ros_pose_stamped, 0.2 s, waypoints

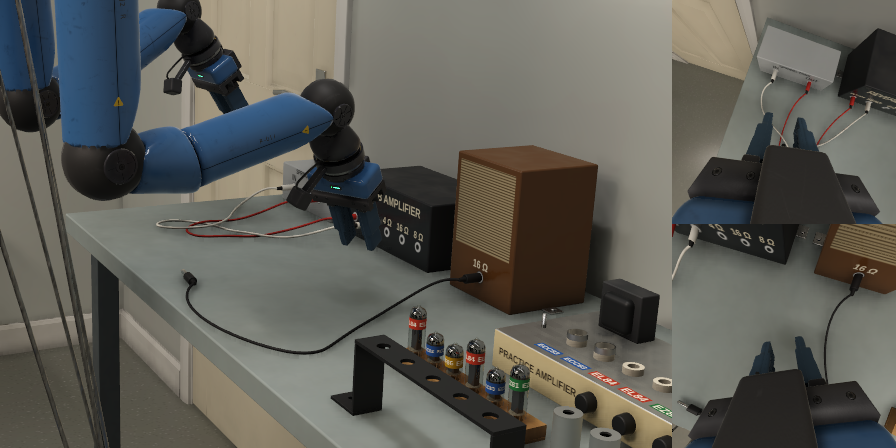R 480 -129 953, 40 21 -89, 48 -88 1, 32. L 494 341 1047, 54 8 -84, 15 -99 0, 32. Base. Camera -308 -1471 1392, 47 84 -26, 88 -48 4
right_pose: {position: {x: 0.4800, y: -0.1288, z: 0.9532}, orientation: {x: -0.942, y: -0.243, z: -0.227, w: 0.055}}
right_gripper: {position: 0.0323}
left_pose: {position: {x: 0.4939, y: 0.3408, z: 1.0469}, orientation: {x: -0.956, y: -0.070, z: -0.284, w: 0.021}}
left_gripper: {position: 0.0323}
base: {forward: 0.0000, left: 0.0000, turn_left: 0.000}

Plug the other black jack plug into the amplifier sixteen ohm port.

right_pose: {position: {x: 0.4234, y: -0.0893, z: 0.9549}, orientation: {x: -0.895, y: -0.378, z: -0.216, w: 0.092}}
left_pose: {position: {x: 0.4944, y: 0.3407, z: 1.0467}, orientation: {x: -0.956, y: -0.070, z: -0.284, w: 0.021}}
